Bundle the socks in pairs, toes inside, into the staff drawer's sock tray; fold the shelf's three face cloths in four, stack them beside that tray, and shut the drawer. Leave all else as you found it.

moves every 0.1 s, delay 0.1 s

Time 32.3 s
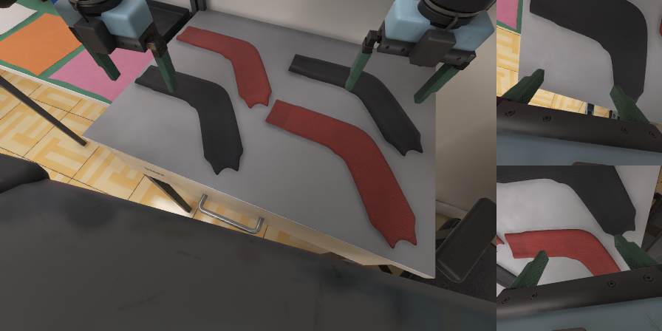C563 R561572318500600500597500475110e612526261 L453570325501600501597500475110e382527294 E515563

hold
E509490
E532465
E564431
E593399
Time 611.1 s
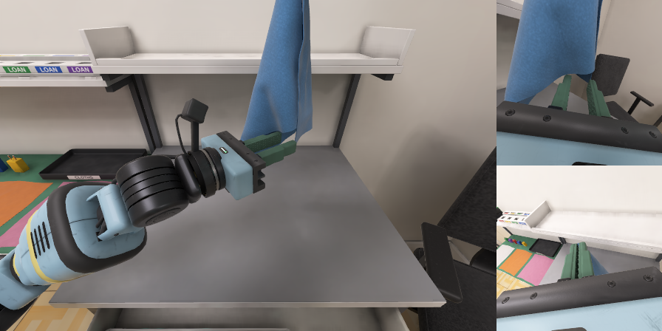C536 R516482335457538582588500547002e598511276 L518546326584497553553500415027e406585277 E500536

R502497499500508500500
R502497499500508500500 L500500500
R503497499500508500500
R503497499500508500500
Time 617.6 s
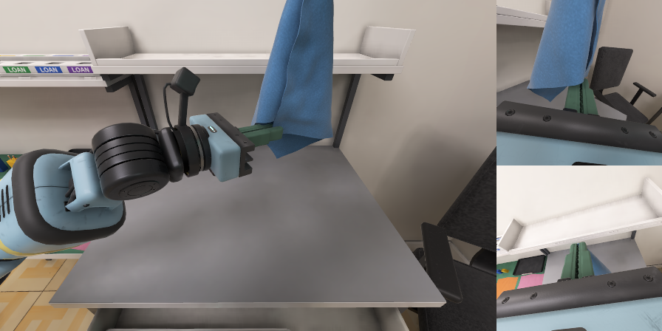C536 R522480333488544589599510509002e587507278 L513541326585508552552505415002e400572279 E500536

R508507496492508508500e502497497 L485498498499502511500
R509508496493508508500e501499499 L485499499499502512500
R508509496493508507500e501501500 L486498499499502511500
R508509497492508507500 L486498498499502511500
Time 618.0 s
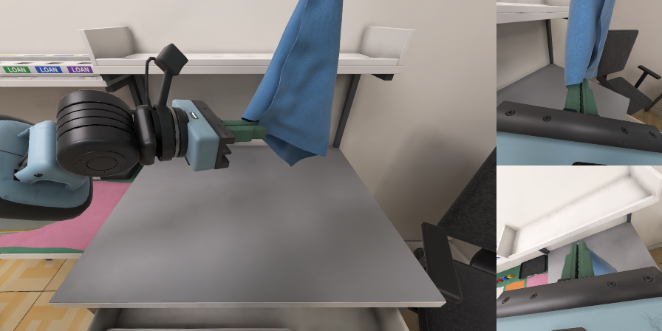C536 R526483331492553585598521496002e587506278 L507540325584523550548513413002e393561278 E500536

R507509497492508508500 L486499497498502511500
R507510496492508508500 L486499498498502511500
R507512496493508507500 L487498499499502511500
R507513497493507507500e505501499 L487497498499502511500
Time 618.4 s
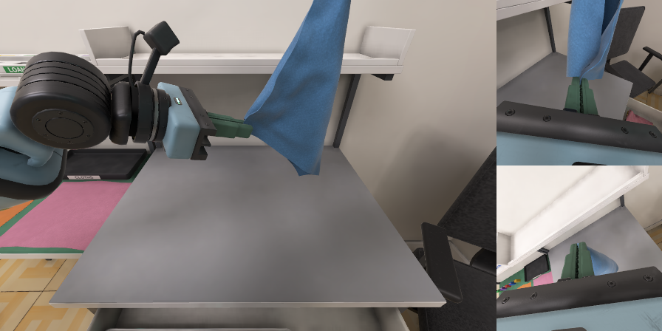C536 R529487329496562579593530481002e587506278 L501539324580537547543518412002e390553277 E500536

R507513497493507508500e510498495 L487498498499502511500
R507513496492508508500e510497494 L488498498499502511500
R506514495492508508500e507500497 L488498498499502512500
R505514496492508508500e507501498 L488497499499502512500
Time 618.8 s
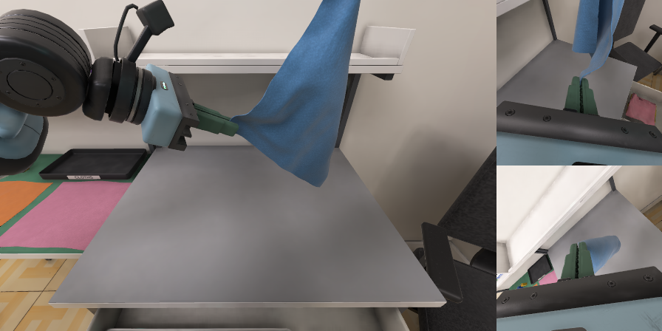C536 R532493328497569572587538467002e590506277 L495538323575550544537523410002e389546276 E500536

R504515497493507507500e508500497 L489497499499502511500
R504515497493507507500e507502498 L490497498499502511500
R505516496492508508500e506506501 L490498498499502511500
R505516496492508508500e507505500 L490497498499501511500
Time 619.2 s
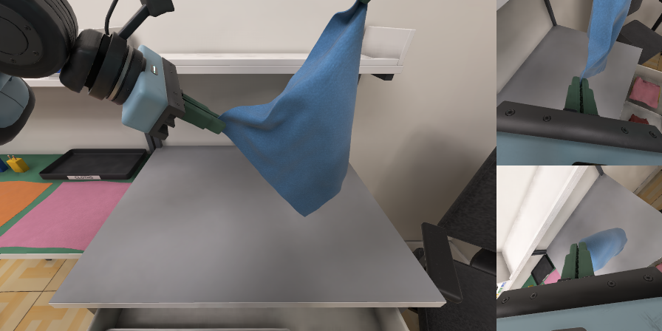C536 R534499326497576564578543454002e594507276 L490537323566563541530527409002e390540277 E500536

R504517497493508508500e510502497 L490497498499501511500
R503517496493508508500e509504498 L490497498499502511500
R503517496492507507500 L490497498499502511500
R503518497492507507500 L491498499499502511500
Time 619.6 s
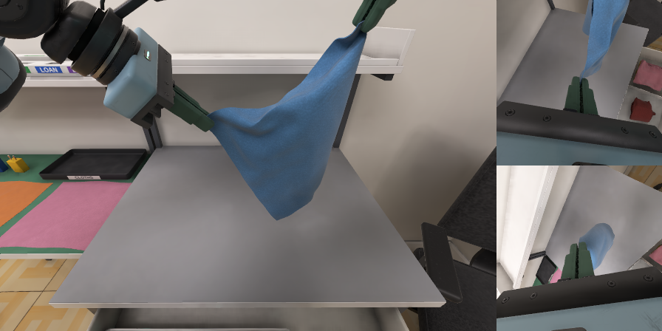C536 R536507325494583556566545440002e597509275 L486536322556573538523530408002e392534277 E500536

R502518497492508508500e509507499 L492497499498502511500
R501519496492508508500e511503496 L492497498498502511500
R501519496493508508500e510506498 L493497498499502511500
R501520496493507508500e509511501 L493497498499501511500
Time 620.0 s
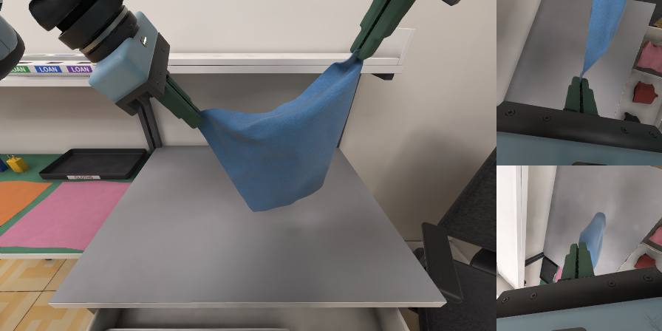C536 R537515323491588546553544428002e600512275 L482535321544583535515531406002e395529278 E500536

R501520496492507507500 L493497499499501511500
R500520496492508507500 L493497498499502511500
R499520496493508508500 L493497498499502511500
R500520497494507507500 L494497498499502511500
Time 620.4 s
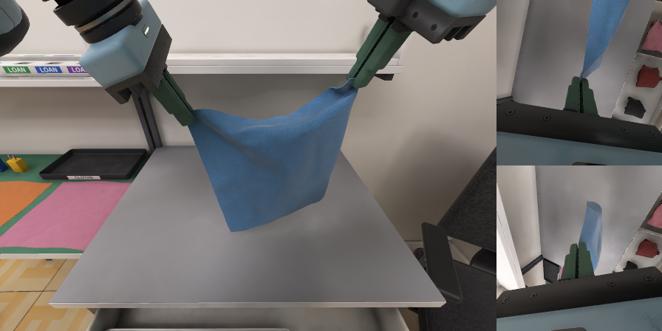C536 R537523321486591538540540418002e604517276 L479534320531589533508532406002e399524278 E500536

R501518498494506506500 L496497498499502509500
R500514498495505505500 L497498499500501507500e506490499
R499510498496504504500 L497498500500501505500
L498499499500501503500
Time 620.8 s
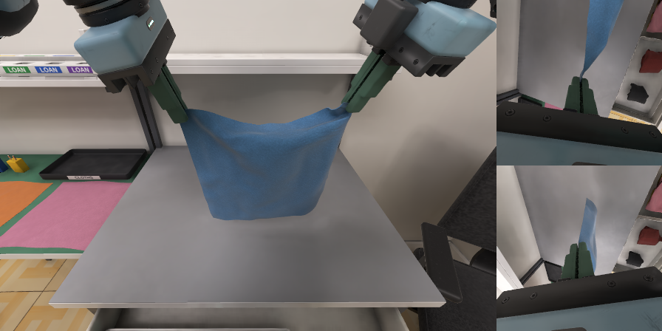C536 R537531320480593531528536411002e607522276 L477532319519593531502531405002e403519279 E500536

R500502500
L500500500
hold
hold
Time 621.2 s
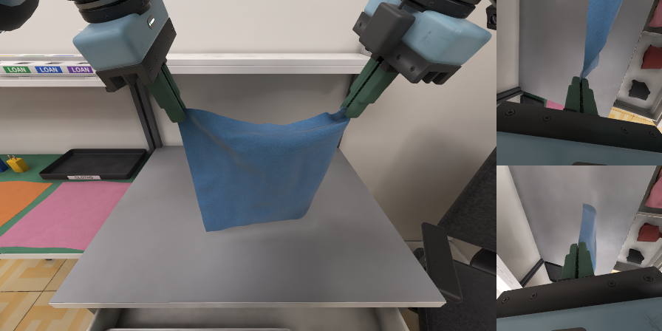C536 R537532320479593530526535410002e608523276 L477532319517594531500531405002e404518279 E500536

hold
hold
hold
hold
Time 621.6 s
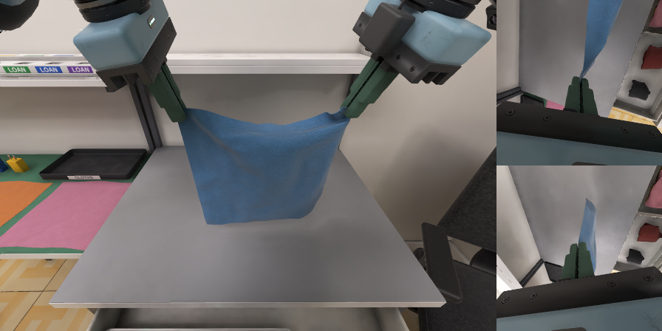C536 R537532320479593530526535410002e608523276 L477532319517593531500531405002e404518279 E500536

hold
hold
hold
hold
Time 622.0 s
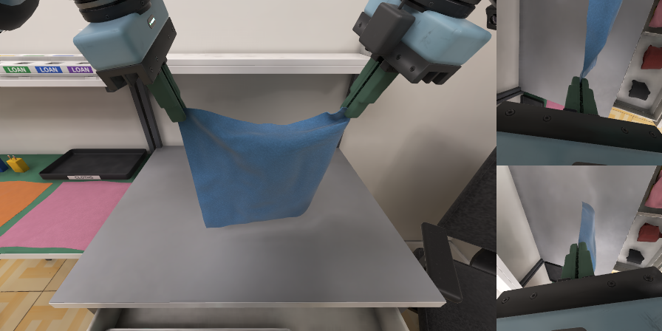C536 R537532320479593530526535410002e608523276 L477532319517593531500531405002e404518279 E500536

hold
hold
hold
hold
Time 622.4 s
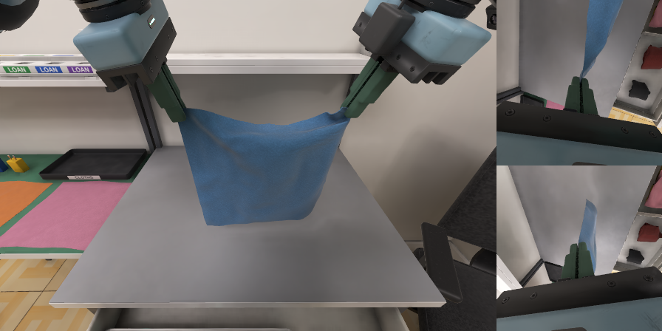C536 R537532320479593530526535410002e608523277 L477532319517593531500531405002e404518279 E500536

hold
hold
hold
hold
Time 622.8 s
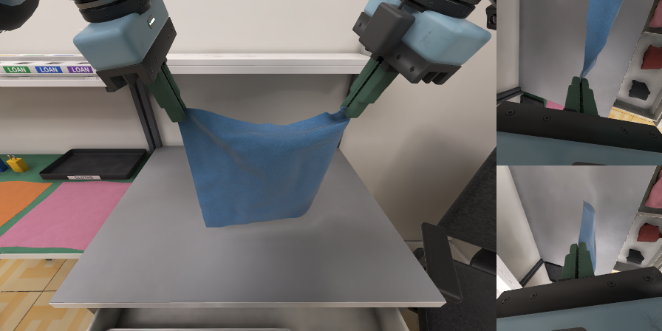C536 R537532320479593530526535410002e608523277 L477532319517594531500531405002e404518279 E500536

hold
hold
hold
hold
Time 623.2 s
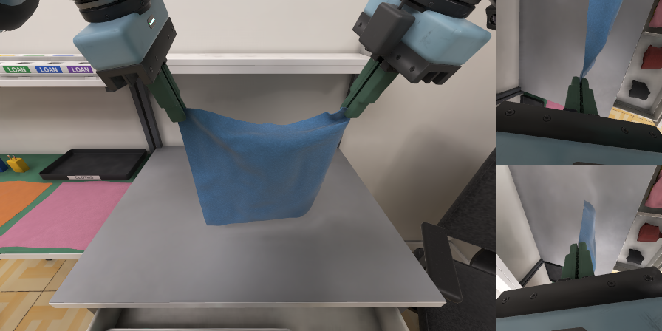C536 R537532320479593530526535410002e608523277 L477532319517593531500531405002e404518279 E500536

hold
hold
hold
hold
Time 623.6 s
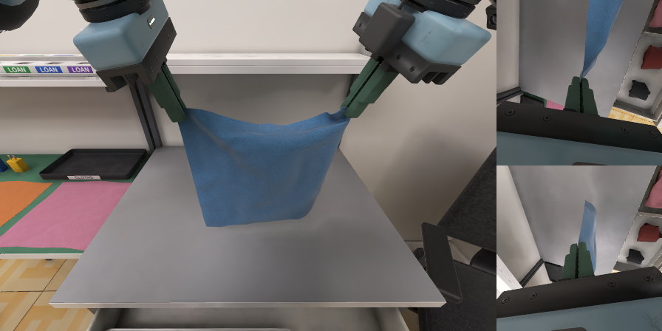C536 R537532320479593530526535410002e608523277 L477532319517593531500531405002e404518279 E500536

R500500499499500502500 L500500499499500500500
R500500498498501505500 L500500498
R500501497497501507500 L500501497498500500500
R501501496496501508500 L500501496498500500500
R501501495496501509500 L499501495497500500500
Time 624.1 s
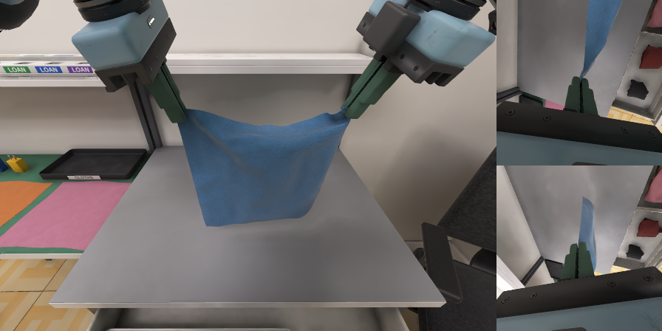C536 R537532319474592528523534409002e609525276 L477532319517594529500530405002e404518279 E500536

R501501494496501510500 L499500495497500500500
R501501494495502511500 L499500495497500500500
R500501494495501511500 L499501495497500500500
R500501495495501510500 L499501494497500500500
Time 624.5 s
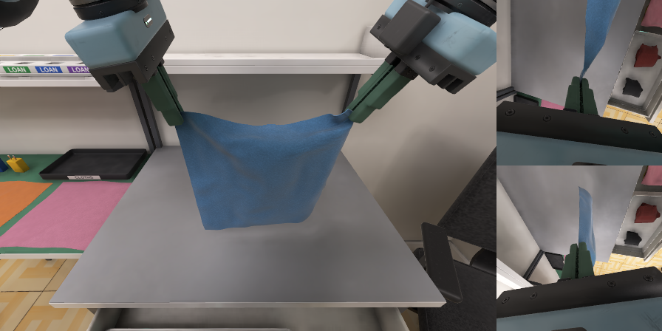C536 R537533317461589522517531406002e614529274 L476533316517595526500526403002e404518279 E500536

R500501495495501510500e510508494 L499501494497500500500
R501501494495501510500e512508492 L499501495497500500500
R502501494495502511500 L500501495497500500500
R501501495495502511500 L500500494497500500500
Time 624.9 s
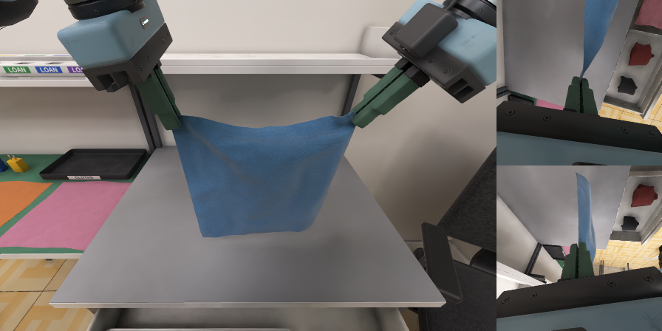C536 R537533314448584517511526404002e618533272 L476533314517596521500522402002e403519279 E500536

R501501495495501510500 L500500494497500500500
R501500495496501510500 L499501495497500500500
R501500495496501511500 L499501495497500500500
R501500495495501510500 L499501495
